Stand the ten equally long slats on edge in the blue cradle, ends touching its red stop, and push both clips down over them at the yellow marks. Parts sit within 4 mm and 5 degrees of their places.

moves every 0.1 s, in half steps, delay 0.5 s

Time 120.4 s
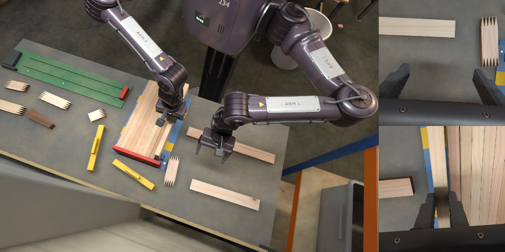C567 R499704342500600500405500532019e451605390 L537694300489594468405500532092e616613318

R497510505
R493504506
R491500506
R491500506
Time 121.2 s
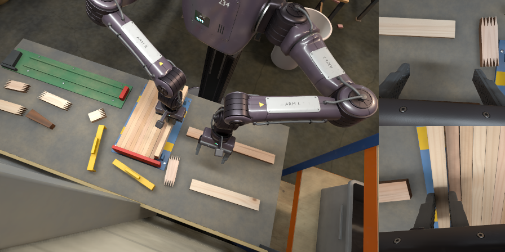C567 R498709342500600500405500532019e450608389 L537694300489594468405500532092e616613318

R494522501
R494520499
R493516497
R493512495
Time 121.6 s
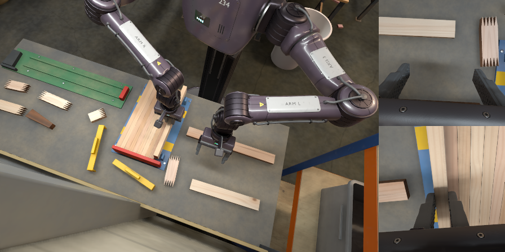C567 R497710343500600500405501532019e449608390 L537694300489594468405500532092e616613318

R493508495
R493504497
hold
hold
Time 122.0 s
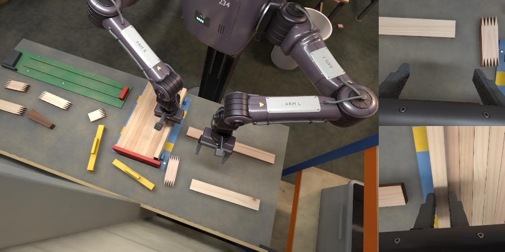C567 R497715342501600500405501532019e450611389 L537694300489594468405500532092e616613318

hold
R498498502500500500500
hold
hold
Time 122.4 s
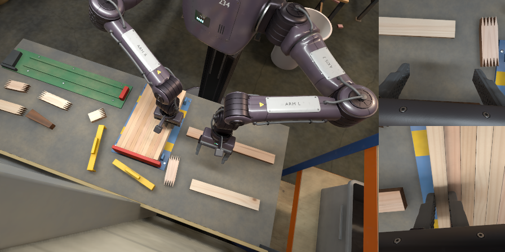C567 R496717341500600500405501532019e451612389 L537694300489594468405500532092e616613318

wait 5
R498498502500500500510
R500498502500500500508
hold
hold
hold
hold
R499496504
R497490505
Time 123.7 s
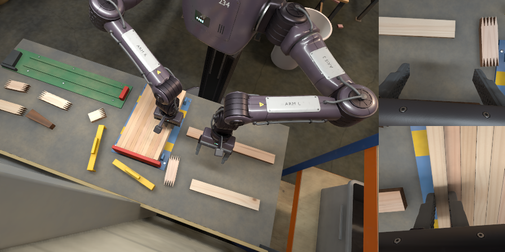C567 R496717341501600500405501532019e451613389 L537694300489594468405500532092e616613318

R495478503498502502500
R490460502
R484446501496500501540
R465436501490500502540
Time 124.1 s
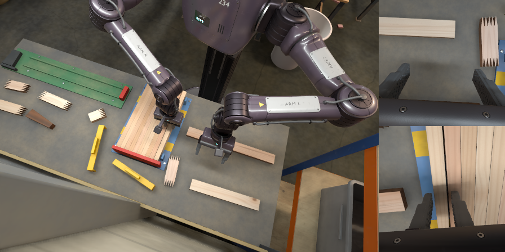C567 R496717340501600500405501532027e451613388 L537694300489594468405500532092e616613318

R445434501483500506540
R428444499479500507540
R422458500477500509540
R424476500477500509540
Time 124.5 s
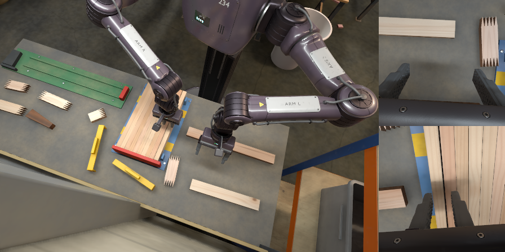C567 R495711340500600499405500532027e450610389 L537694300489594468405500532092e616613318

R434488500481500506540
R453496500487500505527
R471498500491500504500
R488498502
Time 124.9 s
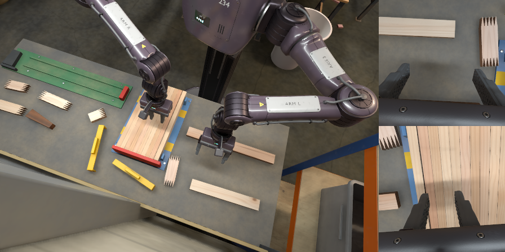C567 R484699340496599488405500532036e441601399 L537694300489594468405500532092e616613318

R497498503
hold
hold
hold
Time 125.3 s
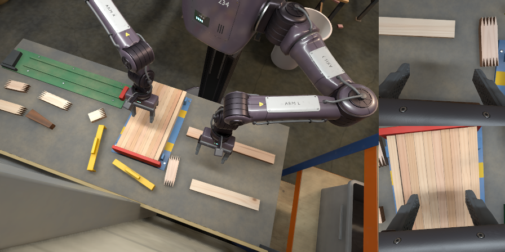C567 R469696339491596473405500532069e433599410 L537694300489594468405500532092e616613318

hold
B500499501
B501491508
B503477521
B506463534
B508453544
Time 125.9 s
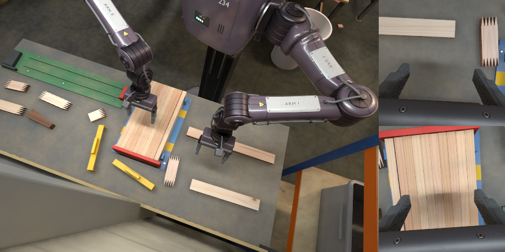C567 R468695339490596472405500532092e432599411 L537694300489594468405500532092e616613318

B510446549
B510444551
B509448548
B508457541
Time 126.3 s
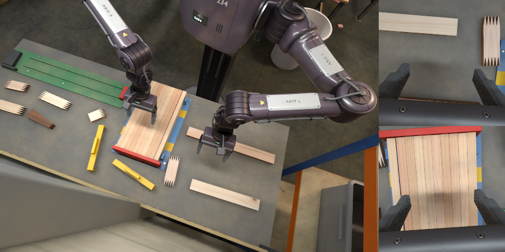C567 R468695338491596472404499528092e428599410 L538695302490594467404499528092e615613322

B506468531
B503481519
hold
hold
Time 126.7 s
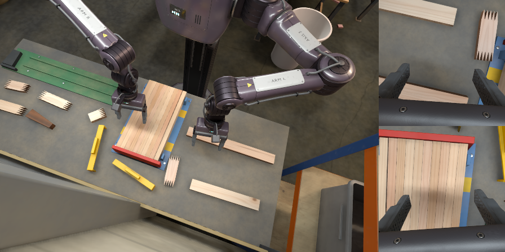C567 R458696337496596471401500513092e411599401 L533694312495594466401500513092e609613341

hold
hold
hold
hold
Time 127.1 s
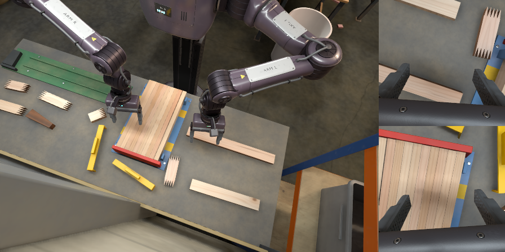C567 R455696335499596471400500505092e402599393 L532694316498594466400500505092e604613354

hold
hold
hold
hold
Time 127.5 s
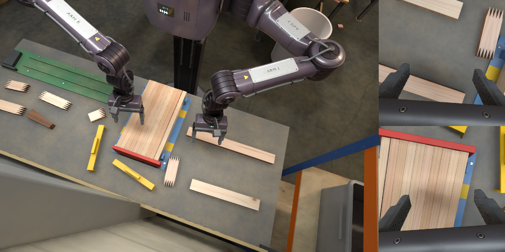C567 R457695334498596470400500505092e402599393 L534694315498594466400499505092e605613354

R494498500500506500500 L490498499500502500500
R486498497500514500500 L476498496498504500500
R477500490500526500500 L459498489498508500500
R467500484500538500500 L441498484498512500500
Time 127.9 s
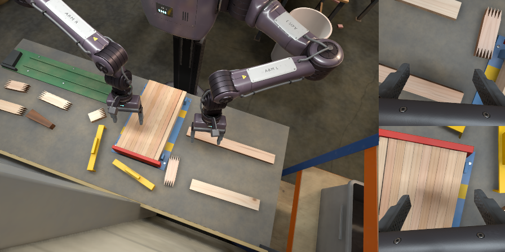C567 R456695335498596471400500505092e402599394 L533694315498594466400500505092e604613354

R461500481502548498500 L425498479496516500500
R457500479502554498500 L417498477496518500500
R455498479502556500500 L415496476496518502500
R455498479502558500500 L415496476496518502500
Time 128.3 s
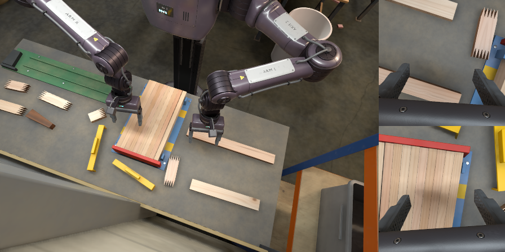C567 R455695334496596471401500513092e402599393 L530694314497594465400500507092e603614353

R457498481500558500500 L415498476496518502500
R459500481500556500500e527494482 L415498476496518502500e431494477
R459500479500556498500e534488478 L413500476496518502500e427496481
R457502479500556498500e538490476 L415504476496518502500
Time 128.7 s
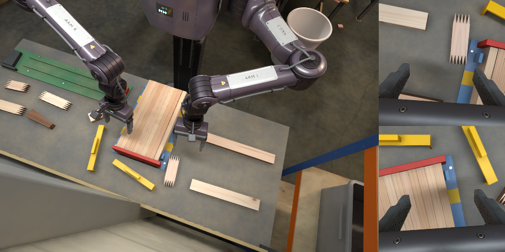C567 R446696329487596476413500549092e404601391 L513694309493593464402500520092e591614345

R457512479500556498500e536504476 L415514476496518502500
R459518479500556500500e534524476 L417524477496516502500
R463526484500552500500e538528474 L421532479496516502500
R467526484500546498500e540522477 L429534481496516502500
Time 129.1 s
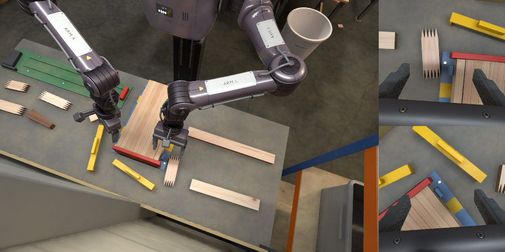C567 R436696323478596484442500582092e408602388 L494694303487592463406500533092e576614340

R475518488500536500500e531526482 L447526486498512502500
R484512495500524500500e525524486 L466516492498508502500
R494506500500512500500e517516491 L484506499
R500500502498504500500 L498502502
